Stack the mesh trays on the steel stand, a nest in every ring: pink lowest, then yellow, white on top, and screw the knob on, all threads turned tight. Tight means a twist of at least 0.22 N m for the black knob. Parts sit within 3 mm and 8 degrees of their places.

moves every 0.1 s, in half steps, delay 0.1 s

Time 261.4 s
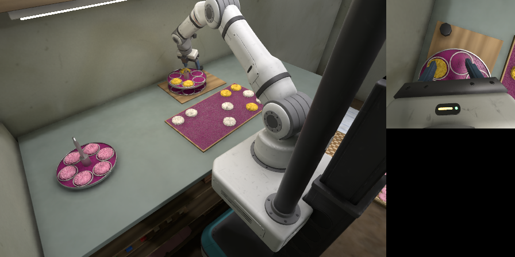C542 R494650543521591537586501449072e520552450

R610500451499520499500
R611500450499520499500
R611500450500520500500
R608500450500518500500
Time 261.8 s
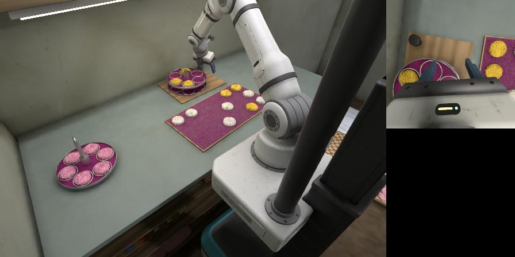C542 R516650533526591533578500438072e530540446

R608500450499518499500
R608504450499518499500
R605510453500520500500
R586526462500518500500
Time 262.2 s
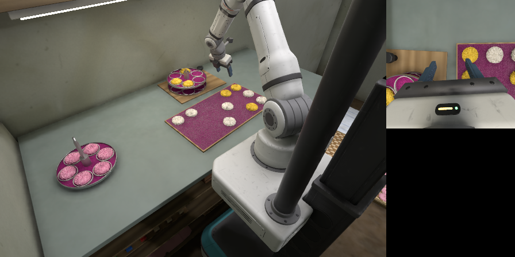C542 R541651522530591529569500427072e543531441

R562542473499514499500
R533542484499508499500
R514532494
R503516497500502500500
